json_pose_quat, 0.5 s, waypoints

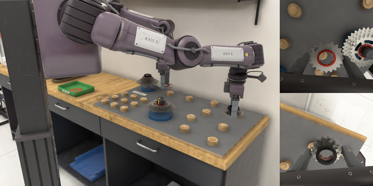R 644 -116 912, 0 0 -100, -55 -84 0, 73. L 507 264 919, 1 0 -100, -59 -80 -1, 81. Base. Camera 7 -915 1355, 27 89 -36, 95 -30 -2
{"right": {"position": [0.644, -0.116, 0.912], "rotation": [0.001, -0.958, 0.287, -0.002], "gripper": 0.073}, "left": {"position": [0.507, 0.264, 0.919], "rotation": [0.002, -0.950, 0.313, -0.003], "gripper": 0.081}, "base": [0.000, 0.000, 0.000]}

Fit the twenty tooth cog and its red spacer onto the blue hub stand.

{"right": {"position": [0.643, -0.116, 0.913], "rotation": [0.001, -0.958, 0.287, -0.003], "gripper": 0.063}, "left": {"position": [0.444, 0.163, 0.924], "rotation": [-0.001, -0.986, 0.169, 0.001], "gripper": 0.071}}
